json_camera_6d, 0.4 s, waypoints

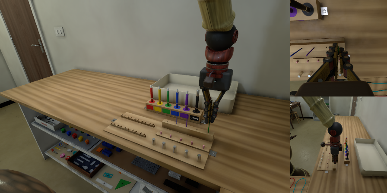R 237 75 586, 7 89 44, 85 18 -50, 2. Base. Camera 436, -7 -90 -44
{"arm": {"position": [0.237, 0.075, 0.586], "rotation": [0.529, -0.409, 0.744, 0.846, 0.181, -0.502], "gripper": 0.002}, "base": [0.000, 0.000, 0.000]}

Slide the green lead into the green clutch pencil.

{"arm": {"position": [0.228, 0.005, 0.557], "rotation": [0.529, -0.410, 0.743, 0.846, 0.181, -0.502], "gripper": 0.000}, "base": [0.000, 0.000, 0.000]}
